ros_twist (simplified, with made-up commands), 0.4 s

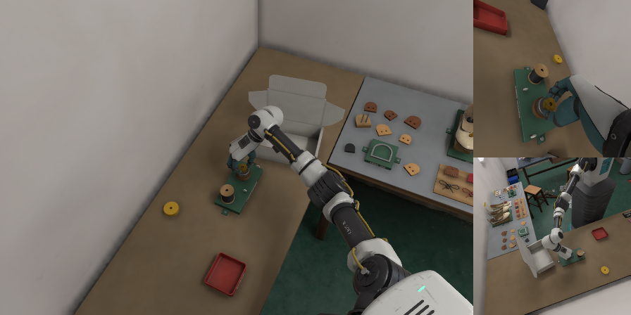R 465 -593 890, 1 0 -100, 76 65 1, 24, tips 15 27 124, 24 66 126, 6 66 125, -10 42 56, -22 42 51. Base. Camera 204 145 2051, 21 -54 -82, -95 -30 -4

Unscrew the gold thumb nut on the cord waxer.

twist: {linear: {x: -0.003, y: -0.002, z: 0.000}, angular: {x: -0.01, y: 0.02, z: -0.74}}
gripper: {position: 0.031}
thumb: {thumb_x: 0.000, thumb_y: -0.047, thumb_z: 0.010}
index: {index_x: 0.004, index_y: 0.032, index_z: 0.007}
middle: {middle_x: 0.000, middle_y: 0.024, middle_z: 0.005}
ring: {ring_x: 0.000, ring_y: 0.000, ring_z: 0.000}
little: {little_x: 0.000, little_y: 0.000, little_z: 0.000}
cmd_vel: {linear: {x: 0.000, y: 0.000}, angular: {z: 0.000}}
